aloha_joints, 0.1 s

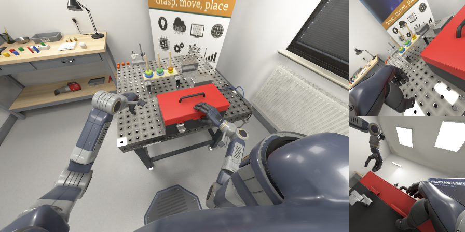R joints 87 0 -39 88 99 -80 -95, 464 -278 152, 75 46 -47, 40 25 88, 75, tips 15 3 125, 21 93 125, 4 93 125, -12 94 122, -27 95 107. L joints 19 44 -49 97 20 -82 23, 561 53 208, 13 -4 -99, -94 30 -14, 44, tips 15 -17 124, 21 -76 125, 4 -76 125, -13 -77 121, -28 -79 109. Torso joints 675. Camera 104 -23 679, 58 -18 -79, -30 -96 0
[0.335, 0.774, -0.861, 1.700, 0.354, -1.423, 0.396, 0.46, 0.015, -0.017, 0.124, 0.021, -0.076, 0.125, 0.004, -0.076, 0.125, -0.013, -0.077, 0.121, -0.028, -0.079, 0.109, 1.517, -0.009, -0.689, 1.530, 1.729, -1.391, -1.651, 0.78, 0.015, 0.003, 0.125, 0.021, 0.093, 0.125, 0.004, 0.093, 0.125, -0.012, 0.094, 0.122, -0.027, 0.095, 0.107, 0.675]

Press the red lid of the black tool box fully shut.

[0.335, 0.774, -0.861, 1.700, 0.355, -1.423, 0.396, 0.46, 0.015, -0.017, 0.124, 0.021, -0.076, 0.125, 0.004, -0.077, 0.125, -0.013, -0.077, 0.121, -0.028, -0.079, 0.109, 1.517, -0.014, -0.682, 1.532, 1.690, -1.395, -1.646, 0.80, 0.015, 0.002, 0.125, 0.021, 0.093, 0.125, 0.004, 0.094, 0.125, -0.012, 0.094, 0.122, -0.027, 0.095, 0.107, 0.675]
